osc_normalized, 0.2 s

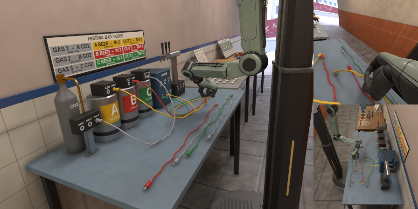R 266 -265 907, 13 -37 -92, -94 -35 1, 0, tips 20 50 126, 25 63 131, 8 54 76, -14 52 67. Base. Camera 130 1064 1309, 32 -90 -31, -95 -31 -9

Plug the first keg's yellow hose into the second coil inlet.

[0.048, 0.093, -0.143, 0.039, 0.018, -0.015, 0.99, 0.000, 0.000, 0.000, 0.000, 0.000, 0.000, 0.000, 0.000, 0.000, 0.000, 0.000, 0.000, 0.000, 0.000, 0.000]
